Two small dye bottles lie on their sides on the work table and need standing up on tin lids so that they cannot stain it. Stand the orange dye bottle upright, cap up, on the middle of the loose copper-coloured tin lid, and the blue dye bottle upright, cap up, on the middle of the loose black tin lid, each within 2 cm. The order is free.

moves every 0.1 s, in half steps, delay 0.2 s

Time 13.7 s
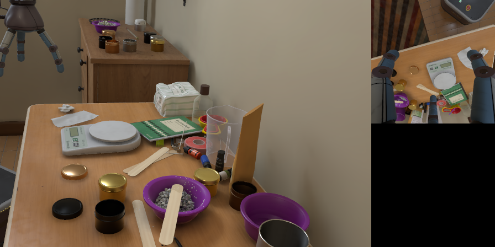C523 R408573485500600500545500589142t500418647i571541647m429541647e388511500

hold
R510500499498500496500
R528500498495500492500
R556498496491498485500
R584496496488498477500
R612492491486496471500
R634488490487496465500
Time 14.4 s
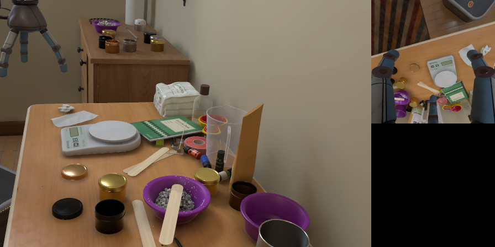C523 R411573485503600498545500589142t500418647i571541647m429541647e389511501

R649486487491496465500
R659484486495496466500
R663486486500496474500
R665488485504494480500
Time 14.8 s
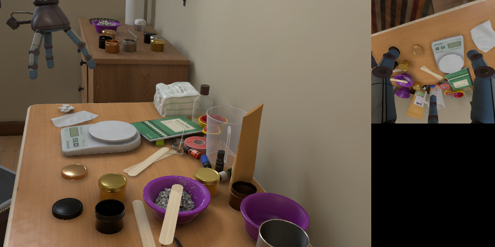C523 R431571484520598491543499590142t500418647i571541647m429541647e398511502

R665492483509494485500
R665494483509494489500
R665494483511494491500
R665496483512496493500
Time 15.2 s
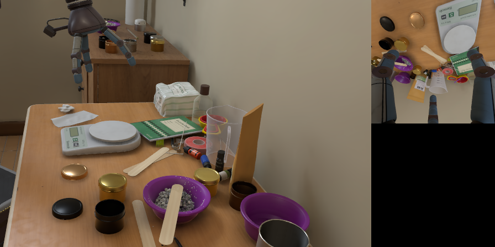C523 R458569482533594494540492591142t500418647i571541647m429541647e416511498

R657496484512496495500
R643498485510496497500
R618498489508496497500
R588498491
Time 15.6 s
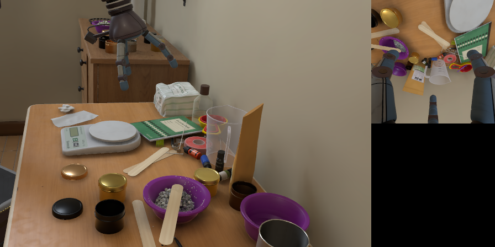C523 R484569479536593500537485592142t500418647i571541647m429541647e440511491

R558498494
R532498498
hold
hold
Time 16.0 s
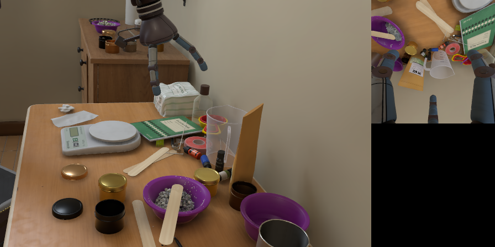C523 R501568478537593504535482592142t500418647i571541647m429541647e456511487

R502500500
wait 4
R500506500e500506498
R500516500e500516498
R500530500e500530498
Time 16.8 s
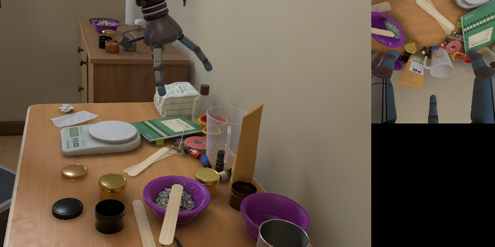C523 R503568478537593504535482592142t500418647i571541647m429541647e457511487

R500542500e500542498
R500556500e504550498
R500568500e506556498
R500572500e508560497
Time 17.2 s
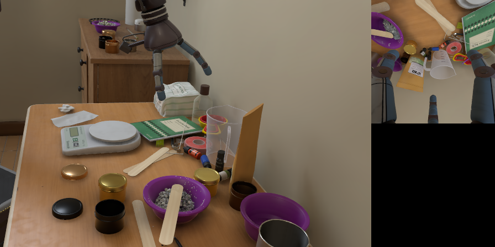C523 R503572478537593504535482592142t500418647i571541647m429541647e457515487

R500574500e506560498
R500574500502500498500e504560498
R500572500e502560498
R500572500e502560498
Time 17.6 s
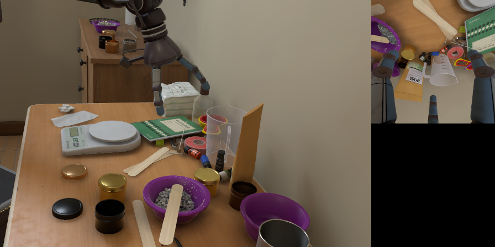C523 R503582478536593504535482592142t500418647i571541647m429541647e458524487

R500570500e500560500
R500570500e500560500
R500572500e502560500
R500572500e500560500
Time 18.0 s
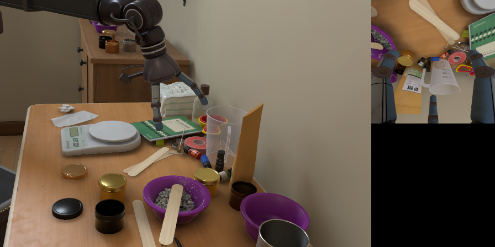C523 R502592478536593505535482592142t500418647i571541647m429541647e458534486

R500570500e500560500
R500570500e500560500
R500570500e500560500
R500572500e500560500
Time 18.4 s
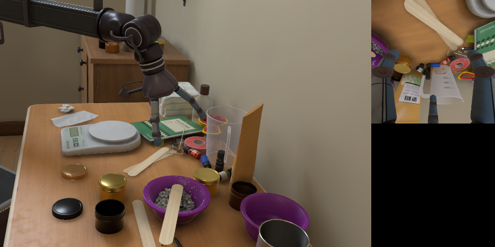C523 R502602478536593505535482592142t500418647i571541647m429541647e458544486

R500570500e500560500
R500570500e500560500
R500566500e498560500
R500560500e494560500
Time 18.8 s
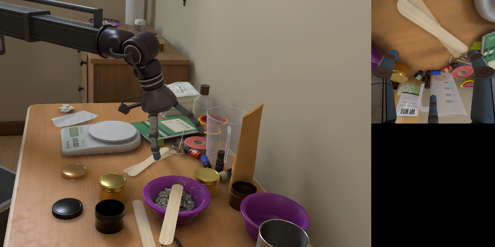C523 R503612478536593505535482592142t500418647i571541647m429541647e458554486

R500548500e494550500
R500530500e496532500
hold
hold
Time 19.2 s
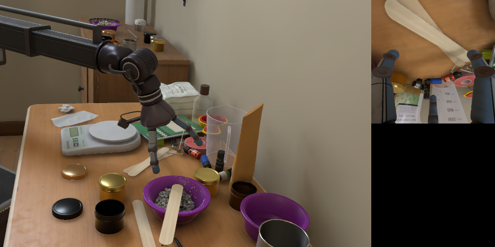C523 R503621478537593505535481592142t500418647i571541647m429541647e458564486

hold
R518502499
R536504499498498504500
R554510502497498512500
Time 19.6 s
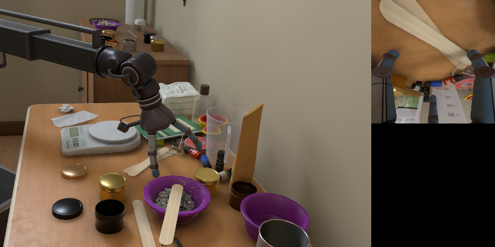C523 R503623478537593505535481592142t500418647i571541647m429541647e457566486

R560514503496498524500
R550518502497500534500
R534518499495500540500
R518516501495500540500
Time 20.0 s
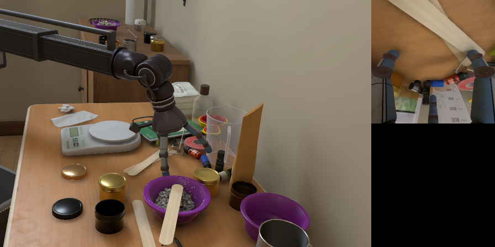C523 R510625478530595504536485592142t500418647i571541647m429541647e467566487

R510512501495500538500
R506508500494500533500i498499501
R504504500496500528500i498499501
R502502502497500518500i498499501
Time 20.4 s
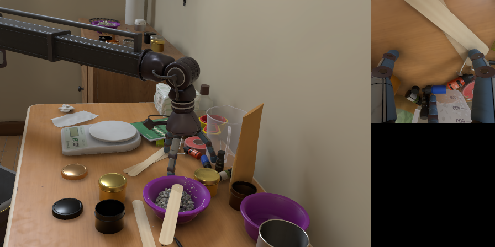C523 R513627478508600501538495593142t500418647i572542646m429541647e483566487

hold
Ri499500500
Ri501500500
Ri501500500
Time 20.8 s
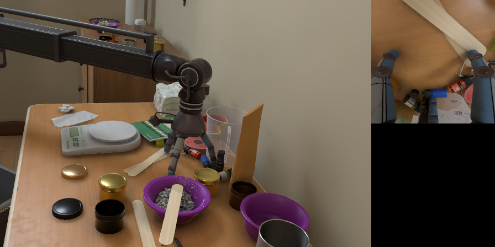C523 R513627478498600500538501593142t500418647i571541647m429541647e491566488

hold
R496500494t500506500i495497500m505497500
R485500487500500498500t500511500i490494500m509495500
R477500482t500512500i490495500m510494500
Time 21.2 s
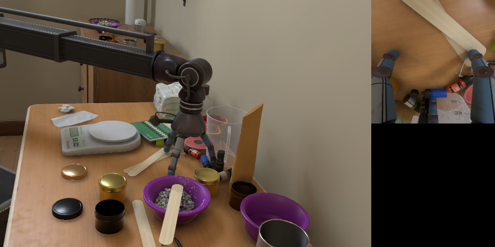C523 R513627478498600500538501593142t500418647i571541647m429541647e491566488

R470500478498500498500t500510499i491495499m509495499
R470500476t500507500i491495500m509495500
R470500474498500500500t500505500i491495500m510494500
R468500474t500505500i490494500m510494500
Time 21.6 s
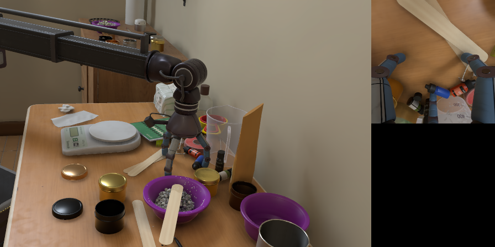C523 R509627476499600499538501593120t500432647i559534647m441534647e488566486

R468500472t500506500i490494500m510494500
R470500476500504498500t500507500i490494500m510494500
R476500480506510496500t500508500i490494500m510494500
R487500489513522489500t500508500i490494500m510494500
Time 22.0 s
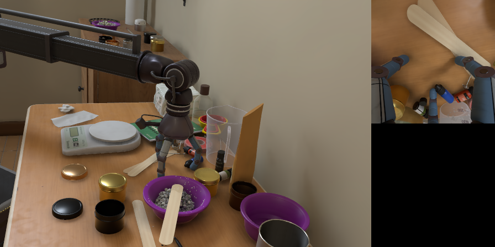C523 R504627471499600499538501592098t500439647i548528647m453527647e483566483

R498496494523534482500t500508500i490494500m510494500
R504492500534548477500t500508500i490494500m510494500
R510482503544558475500t500508500i489494500m511494500
R515472507556568474500t500512500i489494500m511494500
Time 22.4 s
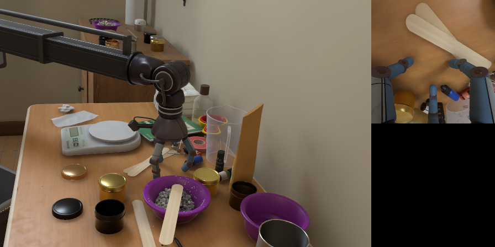C523 R503627470506600506549492587075t500448647i537521647m464521647e478566478

R521460508566578475500t500512501i494496500m505497500
R525444508577586482500t500512500i495497500m505497500
R527430508584590492500t500512500i497498500
R531426510588588501500t500504499i495497498m505497498
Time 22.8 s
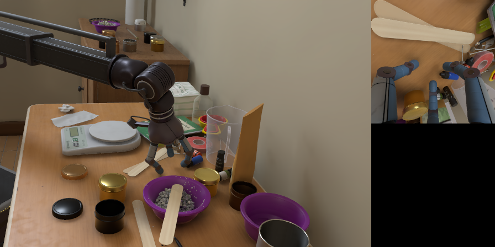C523 R506623471525592529574462556051t500460647i526515647m474515647e470566468

R533426510585582508500t500514495i480488491m520489491
R531434510575568512500t500504500i499500500m501500500
R527448508561552513500m496502502
R519464507543534511500t500498502i505503503m495503503
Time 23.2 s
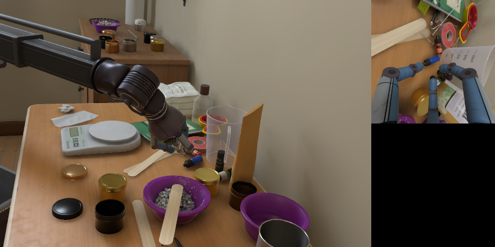C523 R511611474545574551587451495026t500472644i516509643m485509643e463566457

R512480505525520508500t500500501i505503502m495503502
hold
hold
R500498500m498501500
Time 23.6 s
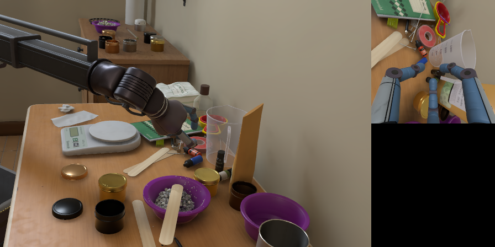C523 R514605475551564558586461468035t500473646i521512646m479512646e462566453

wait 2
R500504500
R500518500e500520500
R500538500e500536500
R500554500e500552502
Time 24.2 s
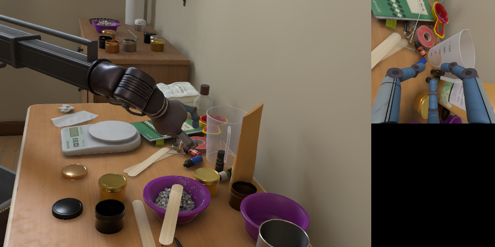C523 R514605475551564558586461467038t500473647i523513647m477514647e462566453

R500560500e500558500
R500554500e500556500
R500538500e500540500
Re500522500
